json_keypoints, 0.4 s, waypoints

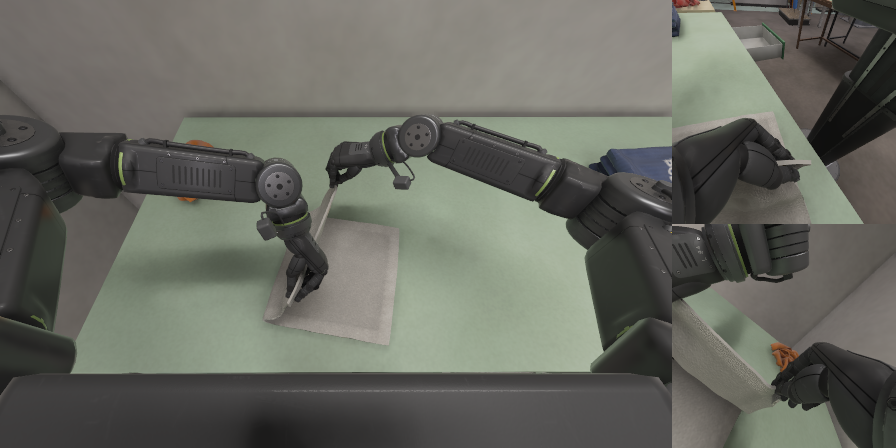R 511 -1 974, 6 31 -95, 17 93 31, 0, tips 13 42 103, 20 45 106, 3 40 105, -10 38 102, -23 40 91. L 275 70 945, -55 40 -73, 16 91 38, 1, tips 14 -29 106, 18 -43 106, 4 -41 105, -10 -38 103, -23 -40 92. Base. Head 0 57. Camera 124 0 1411, 54 0 -84, 0 -100 0
{"right": {"points": [503.8, -37.2, 1088.0, 508.9, -9.9, 970.8, 512.4, 8.8, 977.1], "thumb": [12.9, 42.4, 103.1], "index": [19.5, 45.1, 106.4], "middle": [2.6, 39.7, 105.3], "ring": [-10.3, 38.3, 102.5], "little": [-22.8, 39.8, 91.3]}, "left": {"points": [341.5, 21.4, 1032.2, 277.0, 79.6, 948.8, 273.6, 60.3, 940.6], "thumb": [13.9, -28.7, 105.7], "index": [18.0, -43.4, 105.9], "middle": [4.0, -41.4, 105.4], "ring": [-10.4, -38.0, 102.6], "little": [-23.0, -39.8, 91.8]}, "base": [0.0, 0.0, 0.000], "head": [0.000, 0.999]}

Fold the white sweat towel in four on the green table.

{"right": {"points": [491.7, -111.5, 1040.8, 499.4, -68.6, 928.5, 502.4, -50.9, 937.3], "thumb": [18.0, 74.4, 80.8], "index": [14.3, 19.2, 92.8], "middle": [5.0, 29.7, 98.4], "little": [-22.7, 39.8, 91.3]}, "left": {"points": [332.4, -37.9, 991.3, 265.9, 30.4, 917.7, 263.1, 13.5, 907.3], "thumb": [18.8, -71.2, 80.3], "index": [15.0, -19.2, 92.8], "middle": [4.3, -29.2, 98.3], "ring": [-10.3, -37.7, 102.4], "little": [-23.0, -40.2, 91.7]}, "base": [0.0, -0.2, 0.000]}
